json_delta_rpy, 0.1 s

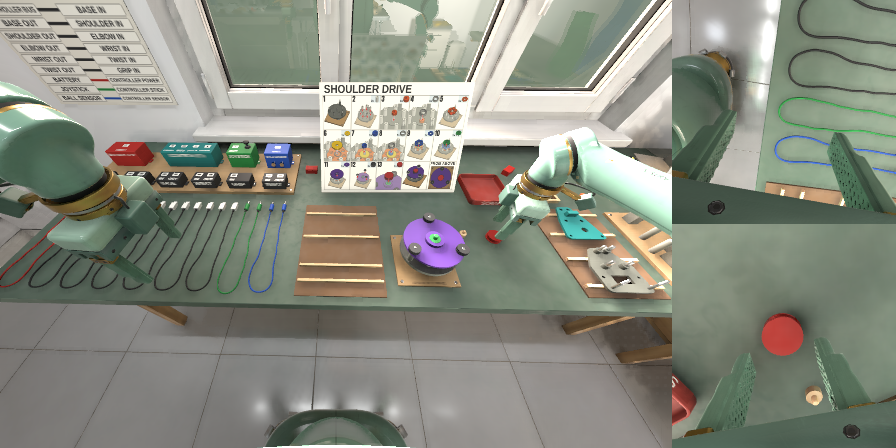R 565 -418 49, -1 1 -100, -94 34 1, 50. L 410 298 172, 0 0 -100, 100 -9 0, 77. Base. Head 0 51. Camera 212 0 495, 63 0 -78, 0 -100 0

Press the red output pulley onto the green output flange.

{"right": {"position": {"x": -0.4, "y": -1.1, "z": -5.0}, "rotation": {"roll": 0.0, "pitch": 0.0, "yaw": -4.8}}}
